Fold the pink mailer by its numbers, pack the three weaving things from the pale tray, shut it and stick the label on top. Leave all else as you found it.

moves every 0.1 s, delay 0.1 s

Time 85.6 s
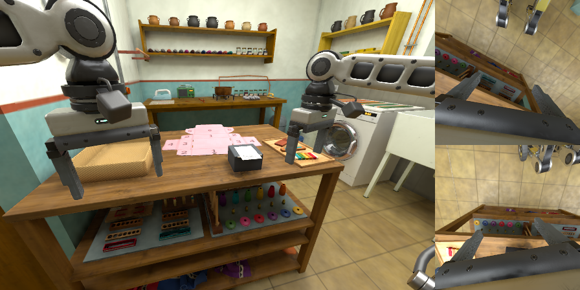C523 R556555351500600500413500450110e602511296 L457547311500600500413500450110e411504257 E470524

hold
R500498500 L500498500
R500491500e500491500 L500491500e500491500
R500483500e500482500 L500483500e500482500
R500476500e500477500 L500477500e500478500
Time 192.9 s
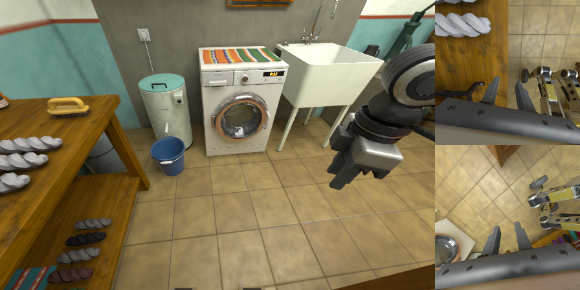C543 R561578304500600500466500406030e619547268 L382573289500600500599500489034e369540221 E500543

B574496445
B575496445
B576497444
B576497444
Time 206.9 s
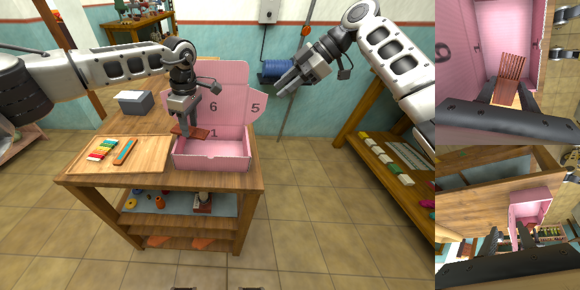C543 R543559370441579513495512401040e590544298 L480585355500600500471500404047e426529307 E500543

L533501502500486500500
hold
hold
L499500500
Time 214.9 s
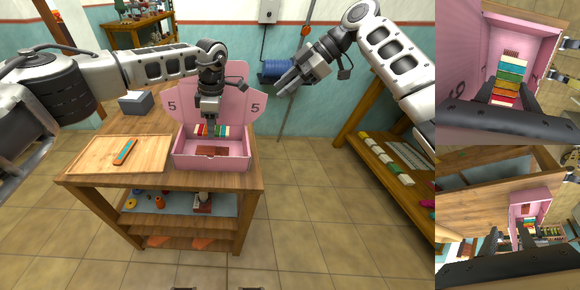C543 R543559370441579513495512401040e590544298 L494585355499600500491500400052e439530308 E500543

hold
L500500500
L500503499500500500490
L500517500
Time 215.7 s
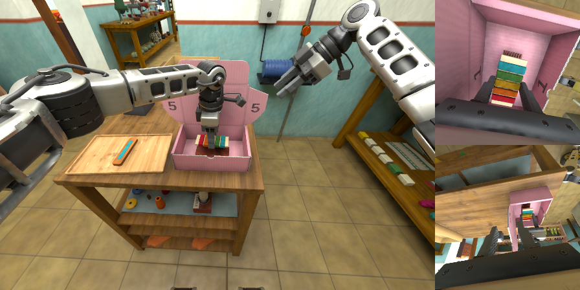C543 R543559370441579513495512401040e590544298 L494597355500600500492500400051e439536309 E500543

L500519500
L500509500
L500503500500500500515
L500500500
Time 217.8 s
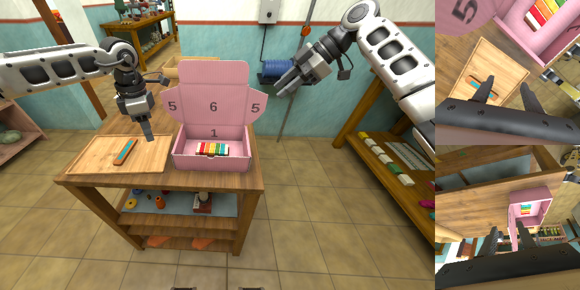C543 R543559370441579513495512401040e590544298 L443584350501600500547500412056e398529293 E500543

L463516511500458500500
L464517512500458500500
L465517512500458500500
L468515511500460500500e499504500
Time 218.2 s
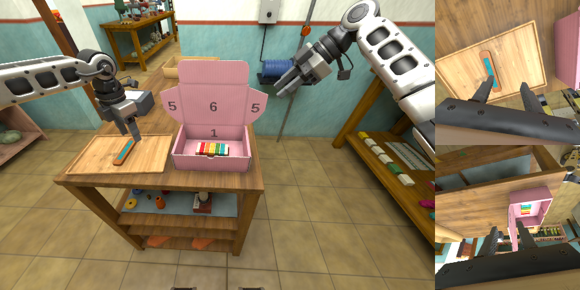C543 R543559370441579513495512401040e590544298 L426591354500600500589500455056e393532290 E500543

L480509507500475500500
L493502503
hold
hold
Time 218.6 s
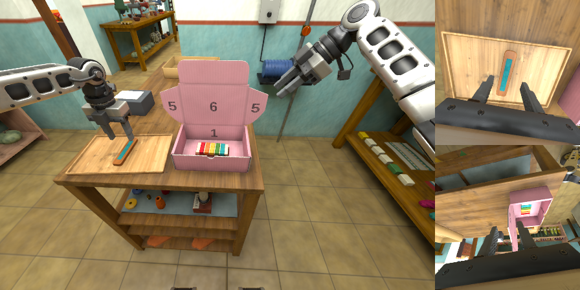C543 R543559370441579513495512401040e590544298 L417595357501600500600499492056e393533290 E500543

L499512499500500501490
L497522497
L497525497500500500500
L498520499
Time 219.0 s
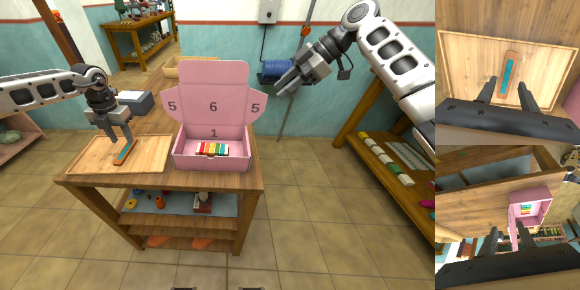C543 R543559370441579513495512401040e590544298 L416600357500600500600500492046e393535290 E500543

L499517499
L500514500500500500460
L500509500500500500460
L500505500500500500490
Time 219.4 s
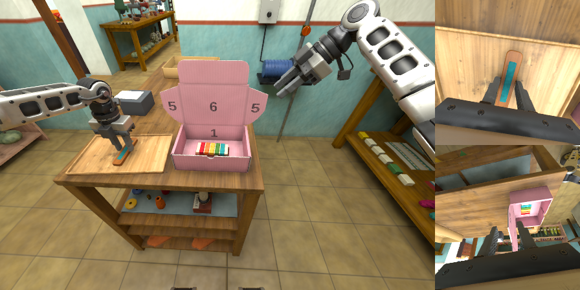C543 R543559370441579513495512401040e590544298 L416607357500600500600500492030e393538290 E500543

L500505500500500500490
L500502500500500500490
L500487500
L501469500
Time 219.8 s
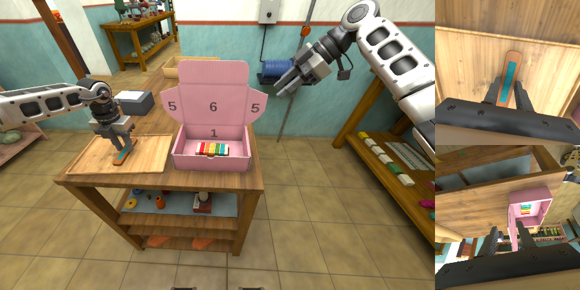C543 R543559370441579513495512401040e590544298 L416607356500600500600500492030e393538290 E500543

L503458499
L506461498500503500500
L516471496500517500500
L525480493500531500500
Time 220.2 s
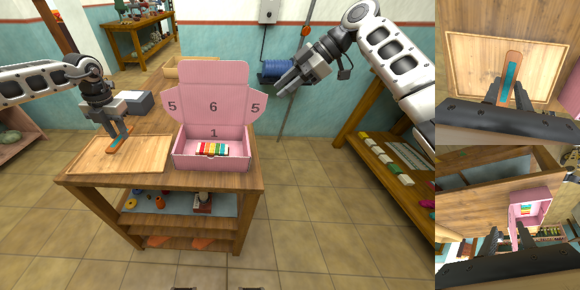C543 R543559370441579513495512401040e590544298 L418591356500600501599500487030e392533289 E500543

L532487491499539500500e505491503
L534491490499541500500
L536493490500541500500
L537493491500540500500
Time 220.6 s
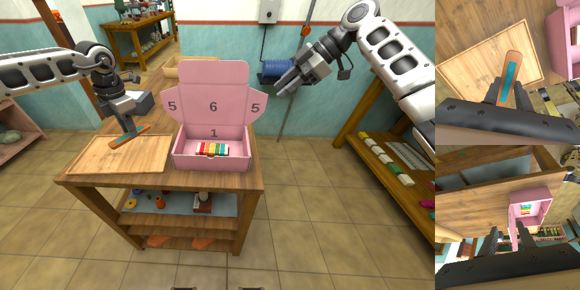C543 R543559370441579513495512401040e590544298 L432586352500600500576500435030e394529290 E500543

L539494494500536500500
L543496498500531500500
L547499501500523500500
L550501504500517500500
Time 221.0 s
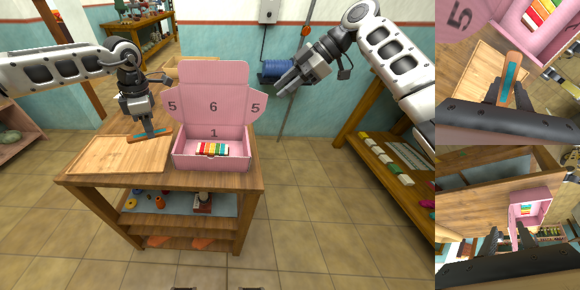C543 R543559370441579513495512401040e590544298 L450583350500600501534501406030e400528295 E500543

L551502506500514500500
L552502507500514499500
L552502507500514499500
L552503507500514500500
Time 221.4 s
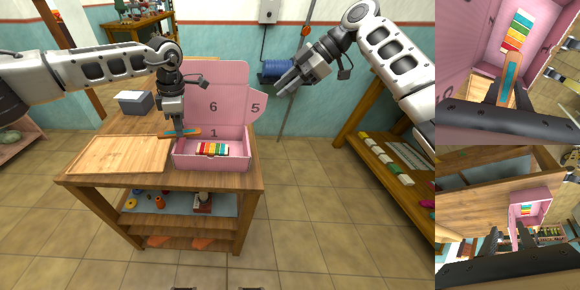C543 R543559370441579513495512401040e590544298 L472584352500600500512500401030e416529303 E500543

L553503508500514500500
L549502507501513500500
L530501504501508500500
hold
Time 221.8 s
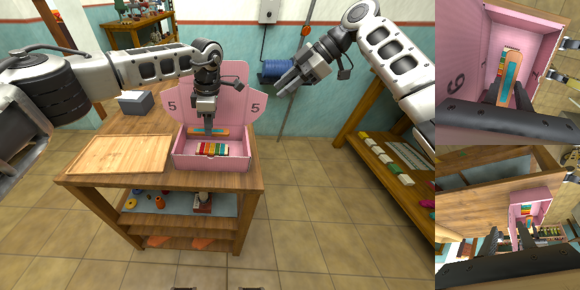C543 R543559370441579513495512401040e590544298 L493585355500600500492500400030e437530308 E500543

hold
L499500500
L500503500
L500516500
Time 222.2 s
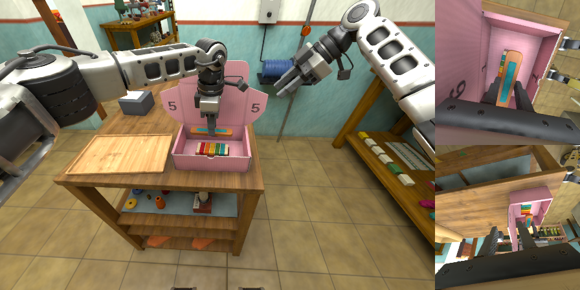C543 R543559370441579513495512401040e590544298 L494585355500600500492500400030e439530308 E500543

L500530500
L500533500
L500528500
L500521501
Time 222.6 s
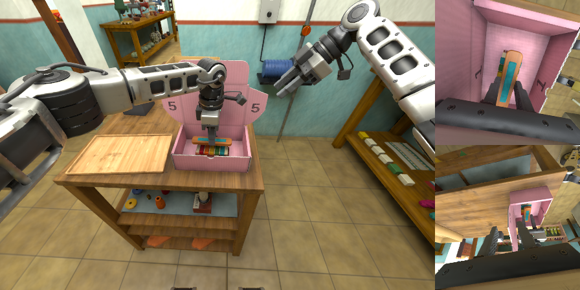C543 R543559370441579513495512401040e590544298 L494597355500600500492500400030e439535309 E500543

L500515500
L500508500
L500504500500500500518
hold
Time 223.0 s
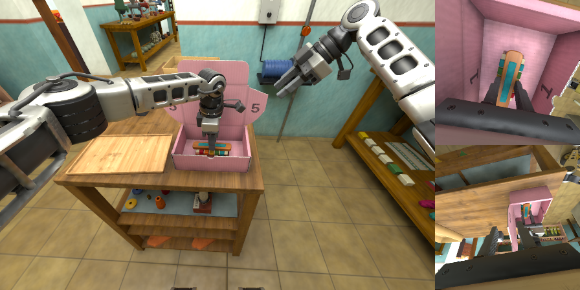C543 R543559370441579513495512401040e590544298 L494602356500600500492500400032e440538309 E500543

hold
hold
L500496500
L500479498
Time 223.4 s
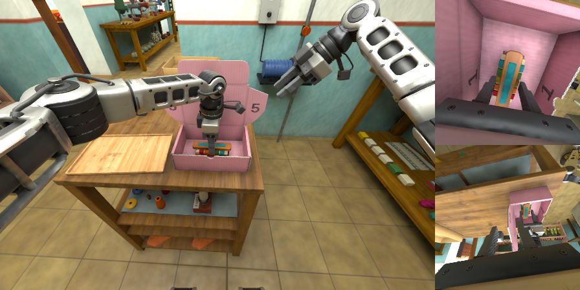C543 R543559370441579513495512401040e590544298 L494602356500600500492500400048e440539309 E500543

L500459495
L497451495e493471499
L492453497500500500492
L479458501499499498500
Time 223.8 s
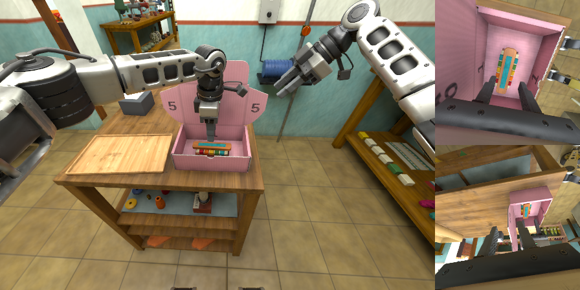C543 R543559370441579513495512401040e590544298 L493586354500600501492501400048e438531308 E500543

L465463504499499496500
L455468508499499495500
L452469509500499495500
L451470510500499495500
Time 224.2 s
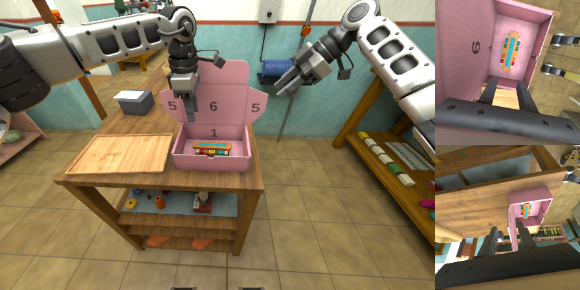C543 R543559370441579513495512401040e590544298 L477570356506600500493500400040e426523306 E500543

L451469509499499495500
L451469509499499495500
L454470511500499495500
L464477515501499496500
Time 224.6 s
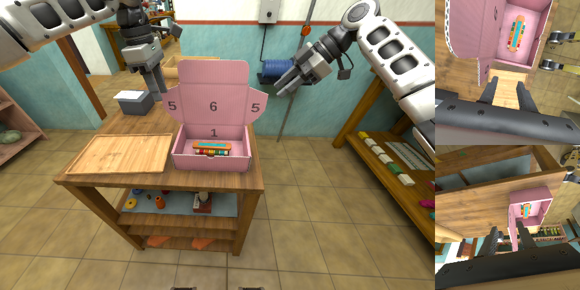C543 R543559370441579513495512401040e590544298 L456556360514599500495501400040e414519301 E500543

L479485521504500497500
L500498529507500499500
L516507533510500500500
L516507523
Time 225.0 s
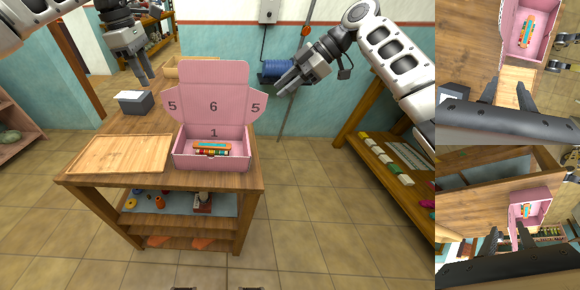C543 R543559370441579513495512401040e591544298 L450552371518598507495508400040e415517301 E500543

L506503509503500500500
hold
hold
R494507501498500500500 L502508500498499500500
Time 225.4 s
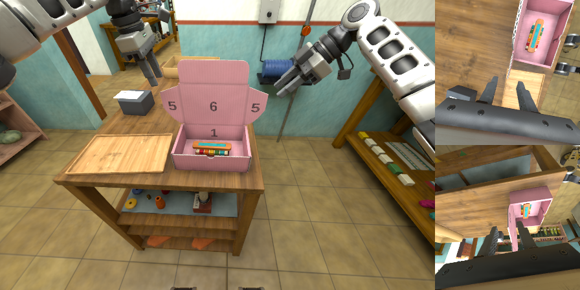C543 R543559370441579513495512401040e590544298 L453553375518598511495512401040e420518303 E500543

R488514502496500500500 L504516500496498500500
R485517502495500500500 L504521501495499500500
R486517501494500501500 L503522500494500500500
R487517501494500501500 L504521499494500501500
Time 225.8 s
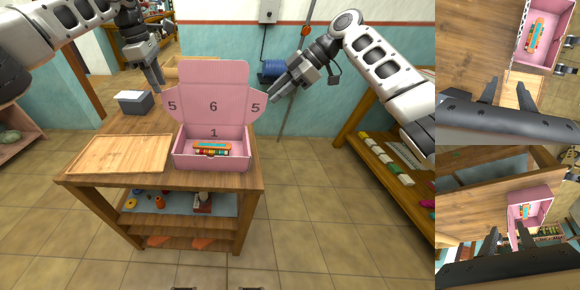C543 R538564371440580508495506400040e587545300 L454560375518598506497507400040e422520304 E500543

R488516501495500500460 L504520500495500501460
R493510501 L503512500497500500500
R497504500499501500500
L500500500
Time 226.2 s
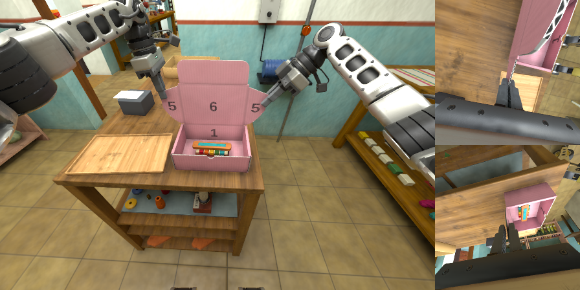C543 R534570371440580503495500400002e583547302 L456566375517598500497500400002e428524306 E500543

R500500499500502500500 L500500499500498500500
R499500495500511500500 L501500495500488500500
R497500490500522500500 L502500491500478500500
R496500487500527500500 L503501488500473500500
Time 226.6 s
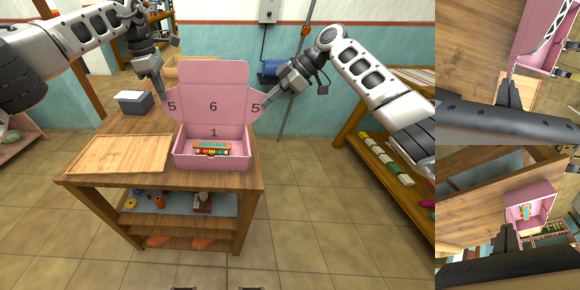C543 R534570370441580511482500402002e586549300 L456566373517599502509500400002e425524306 E500543

R494500487500528500500 L504501487500472500500
R492500488500530500500 L506501488500470500500
R490500488499532500500e514501489 L508500488499467499500
R489500489499533500500 L509501488499466499500
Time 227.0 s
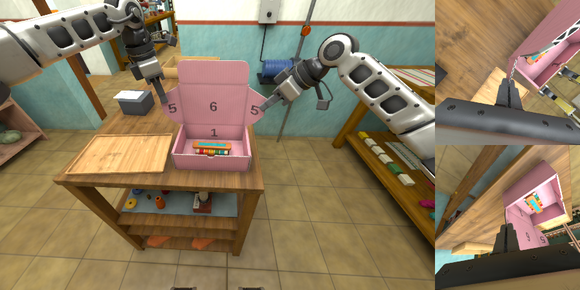C543 R532570364451580536441501419002e597555292 L457566368515598510550501413002e414524302 E500543

R487500489500534500500 L511501489500466499500e493492495
R486501490501536500500 L512501489501464499500
R484502491502536501500 L514502489503463499500
R484503492504534501500 L513503490504465498500
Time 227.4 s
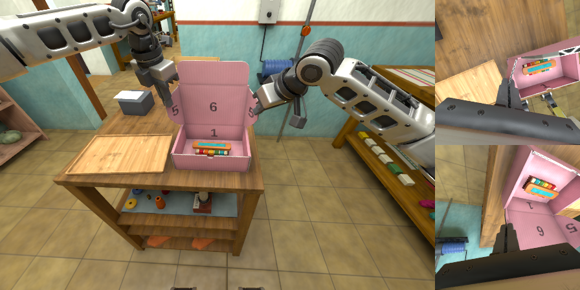C543 R528570360472579555411501454002e597555291 L461567364510598516583501445002e410521300 E500543

R485504493505531502500 L512504491506468497500
R487505494506528502500 L511505492507471497500
R490506493507525502500 L509506492508475496500
R494508492511515501500 L505508491512484497500
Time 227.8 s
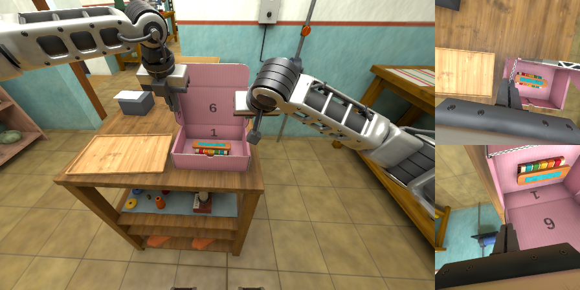C543 R521571357500573569400500500002e585558298 L467568359502596528599501490002e410519299 E500543

R497511491515506500500 L501511489516494498500
R499512491517501499500 L500512488517499499500
R500513491517500499500 L499513488518499499500
R500514491517500499500 L499514489518500499500
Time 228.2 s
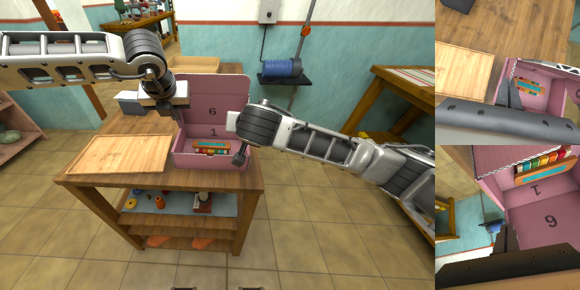C543 R519576352509553584401497512002e583564296 L468573354501586551600497503002e403520296 E500543

R500514491517501499500e505512491 L499515490518500499500
R500514493517501499500 L499515491517500499500
R500514494516500499500 L499514493516500500500
R501514495515499498500 L500514494516501500500e497514500
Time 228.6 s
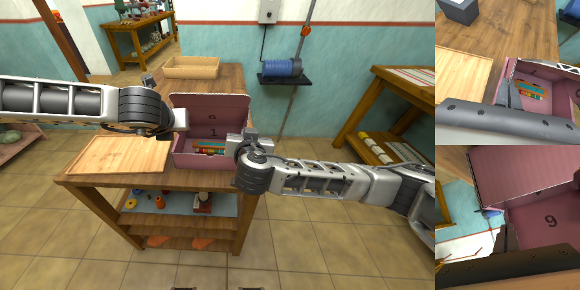C543 R519582349509529595401495511002e586570292 L468579350502569572600495502002e398526293 E500543

R501513496514499498500 L500513495514501500500
R500508497509500499500 L500507496509500500500
L500502499
hold
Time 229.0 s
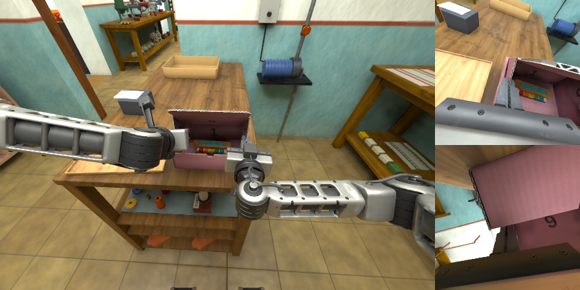C543 R519586347509512599401495509002e587574288 L468583347503556583600495500002e398531294 E500543

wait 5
L500499500
hold
L500499500
hold
L500499500500500500516
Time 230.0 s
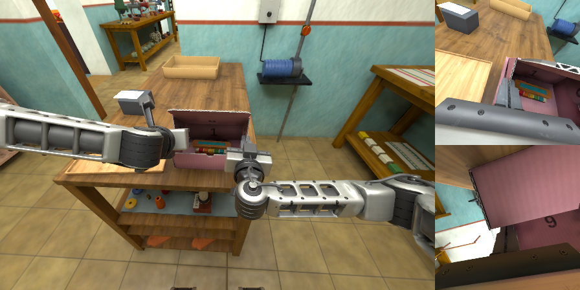C543 R519586347509512599401495509002e587574288 L468583348503556583600495500002e398531294 E500543

hold
L500500500
hold
L498495491
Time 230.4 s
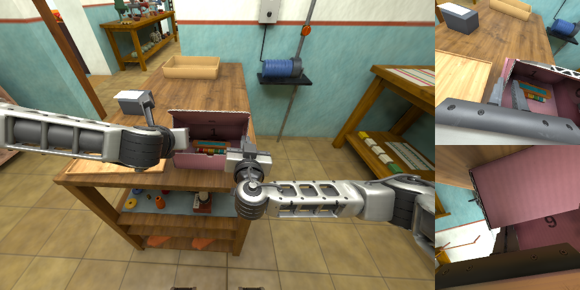C543 R519586347509512599401495509002e586574288 L468582348503556583600495500018e398531294 E500543

L494483474
L482480471
L465488484e464492466
L455495496499502500500e459497453
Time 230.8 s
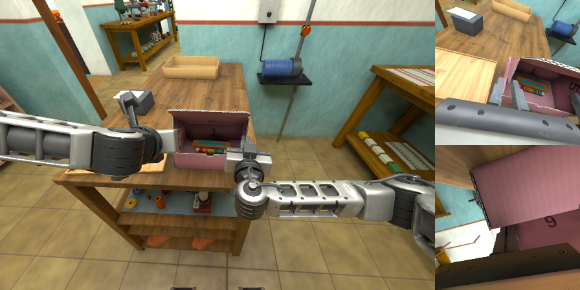C543 R519586347509512599401495509002e586574288 L462577339503556583600495500018e393529289 E500543

L457495501499504501500e463500450
L470490503496512505500
L489481505491523510500
L502475506489530513500
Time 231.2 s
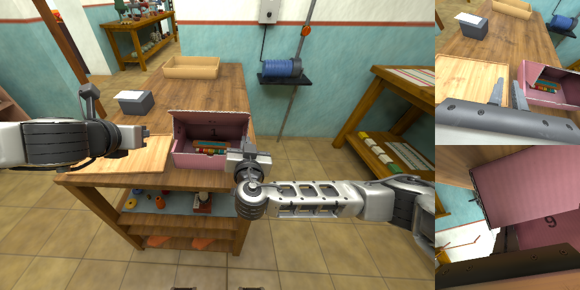C543 R519586347509512599401495510002e587575288 L447573339510560579599500487018e377528269 E500543

L507472506489532513500
L507473506489532512500
L508473505489533512500
L509473505489533513500
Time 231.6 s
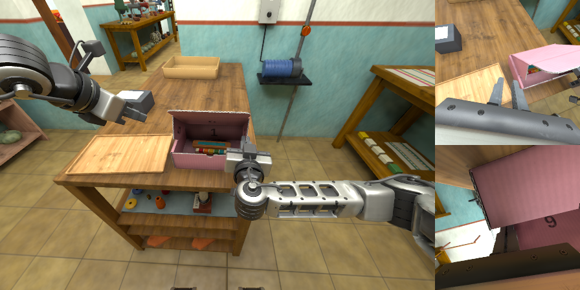C543 R519586347509512599401495510002e586575288 L449563342529573562585511448018e376521264 E500543

L511473505488535514500
L514474505488536514540e530476534
L525481504491529511540
L537490504496520509526
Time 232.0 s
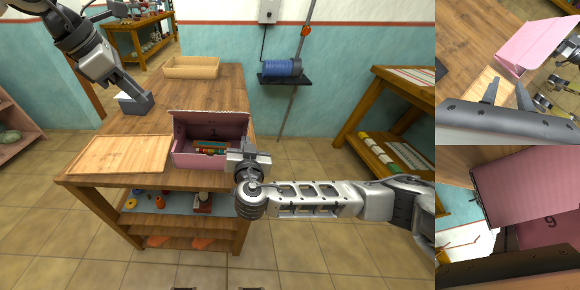C543 R519586347509512599401495510002e586575288 L454550345536589527541511409050e385512275 E500543

L546499505499514507500
L550504506500511506500
L552505506501510506500e543489526
L552505505501510506500e546490523
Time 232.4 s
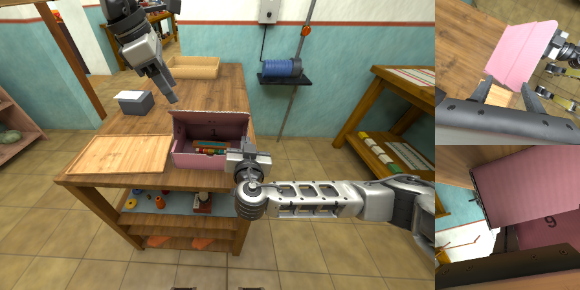C543 R519586347509512599401496510002e586575288 L474549347531594518519512403061e401506289 E500543

L552504505501510506500
L552504505501510506500
L550505505501510505500
L545506503500510505500
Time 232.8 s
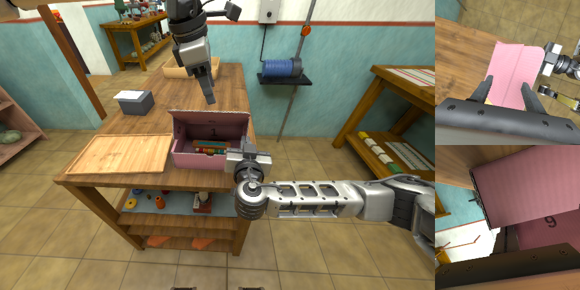C543 R519586347509512599401496510002e586574288 L497551349524596514503514401061e423503298 E500543

L529510497500506503500
L511515489501502501500
L500519486
L499520487
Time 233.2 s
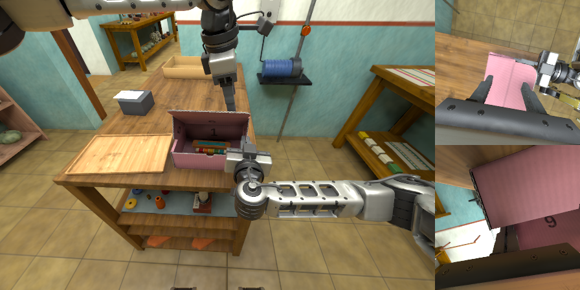C543 R519586347509512599401495510002e586574288 L507556346521597513495514401061e435505302 E500543

L499523491
R500499501 L499526495e497506502
L499526501e500507503
L500525506
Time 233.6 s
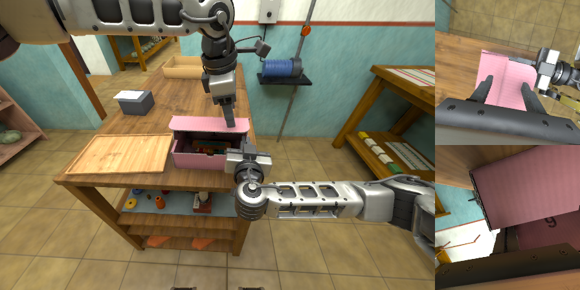C543 R519586347509511599401495509002e586575288 L507565343522597513495514401061e432506302 E500543

L500524512
L500521515
L499510506501500500500
L498497491502500500500
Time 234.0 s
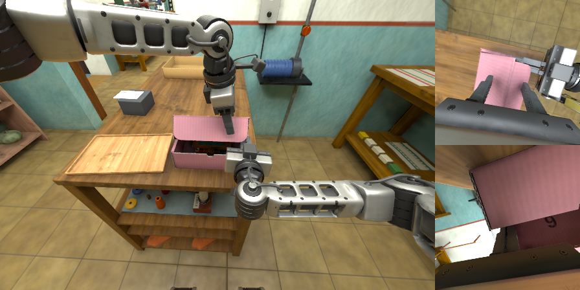C543 R519586347509512599401495510002e586574288 L508573347522597512495514401061e434511304 E500543

L498489486503500500500
R500500500500500500512 L499489489503500500500
R500500500 L499493494
R500500499
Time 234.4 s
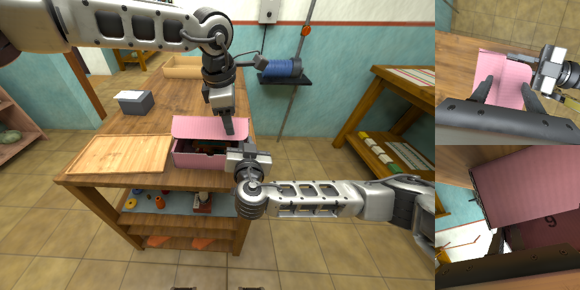C543 R519586347509512599401495510014e586574288 L507569342522596516495517402061e431508302 E500543

R501499488 L500500500
R503498475e504502496
R508496472496500500500e508499495
R515495478491501499500e513494495
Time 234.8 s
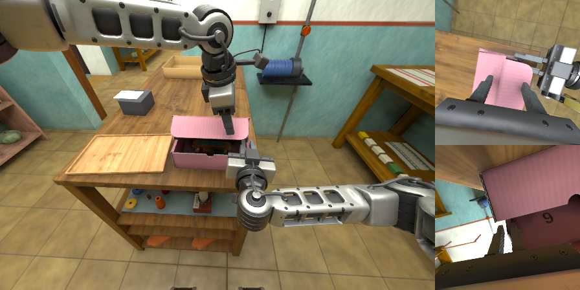C543 R520585342509512599401495509014e587575287 L507568342522596516495517402061e431507302 E500543

R528494493481502498500
R540493507471502497486e530481490
R534495522468498500500e526486488
R520498534469493505500e515485495
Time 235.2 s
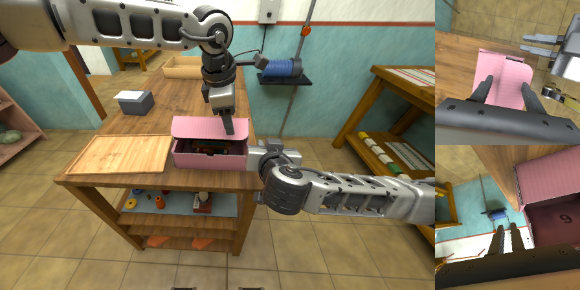C543 R533582339511543589401502512014e597570284 L507568342522596516495517402061e431507302 E500543

R508501544469490510500
R500502549470488513500
R489503548475485515500
R479505543482482516500
